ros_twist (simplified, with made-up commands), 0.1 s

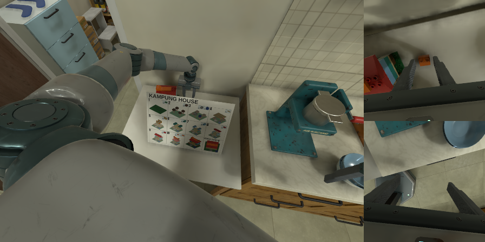R 443 -360 311, 0 0 -100, 0 -100 0, 128. L 678 368 37, 0 0 -100, 35 -94 0, 48. Base. Head 34 58. Camera 113 38 799, 43 30 -85, 56 -83 0

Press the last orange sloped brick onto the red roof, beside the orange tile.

right_twist: {linear: {x: 0.000, y: 0.000, z: 0.000}, angular: {x: 0.00, y: 0.00, z: 0.00}}
right_gripper: {position: 0.128}
left_twist: {linear: {x: -0.008, y: -0.001, z: -0.051}, angular: {x: 0.00, y: 0.00, z: 0.00}}
left_gripper: {position: 0.048}
cmd_vel: {linear: {x: 0.000, y: 0.000}, angular: {z: 0.00}}
head: {pan: 0.00, tilt: 0.00}
